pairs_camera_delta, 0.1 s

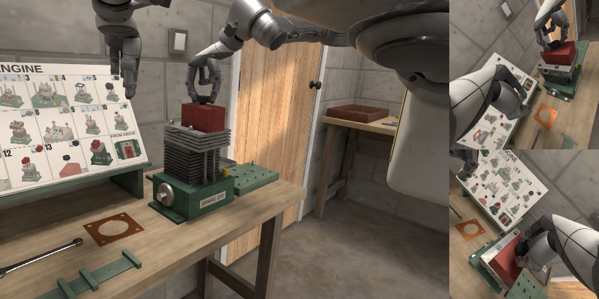R -56 -138 777, -5 95 30, -89 -17 42, 28, tips 15 28 134, 26 72 136, 7 71 135, -10 43 69. L -191 -121 598, -6 95 30, 20 30 -93, 11, tips 15 -31 134, 16 -69 135, 7 -47 80, -11 -44 72. Base. Camera 422, 6 -95 -29

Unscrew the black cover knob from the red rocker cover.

R: position x=+1 y=+0 z=+0 rotation rx=+0.9 ry=-26.9 rz=-7.6 grip=-15 thumb thumb_x=+1 thumb_y=+12 thumb_z=-2 index index_x=-1 index_y=-9 index_z=-2 middle middle_x=+0 middle_y=-7 middle_z=-3 ring ring_x=+0 ring_y=+0 ring_z=-3 | L: position x=+0 y=+0 z=+0 rotation rx=-0.1 ry=+0.0 rz=+0.1 grip=+1 thumb thumb_x=+0 thumb_y=+0 thumb_z=+0 index index_x=+0 index_y=+0 index_z=+0 middle middle_x=+0 middle_y=+0 middle_z=+0 ring ring_x=+0 ring_y=+0 ring_z=+0 | base forward=+0 left=+0 turn_left=+0.0
